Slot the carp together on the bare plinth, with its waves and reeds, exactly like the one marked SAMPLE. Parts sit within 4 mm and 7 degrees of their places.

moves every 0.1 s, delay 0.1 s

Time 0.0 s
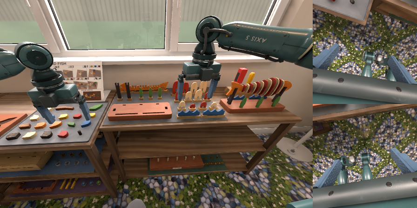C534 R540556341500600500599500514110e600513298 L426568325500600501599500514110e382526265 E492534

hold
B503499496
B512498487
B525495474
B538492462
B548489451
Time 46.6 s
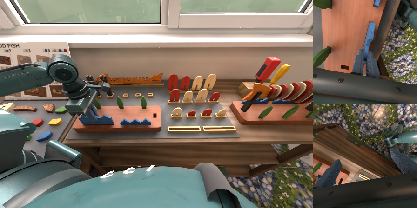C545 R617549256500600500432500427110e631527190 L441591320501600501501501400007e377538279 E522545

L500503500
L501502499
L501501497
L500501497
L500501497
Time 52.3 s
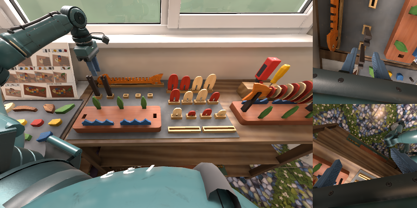C545 R617549256500600500432500427110e631527190 L434570374500600500501500400034e397532310 E522545

hold
hold
hold
hold
hold
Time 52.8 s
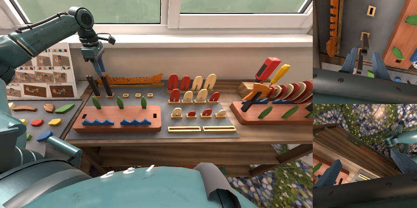C545 R617549256500600500432500427110e631527190 L437570374500600501502501400034e398532311 E522545

L499501500
hold
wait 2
L500509499
L500519499
L500524499
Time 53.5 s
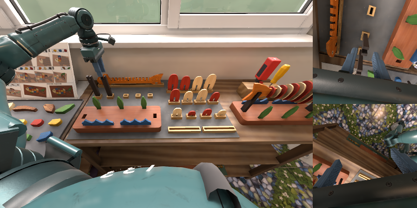C545 R617549256500600500432500427110e631527190 L437573374500600501502501400034e397533311 E522545

L501522500
L501521500
L500521500e498501497
L499520500
L500518500501500500490
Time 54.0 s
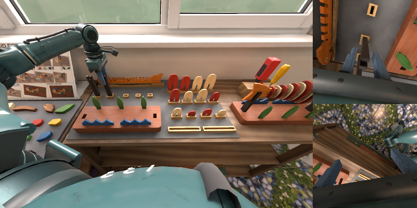C545 R617549256500600500432500427110e631527190 L437584374500600501502501400034e397535310 E522545

L500518500
L500516500
L500510500
hold
hold
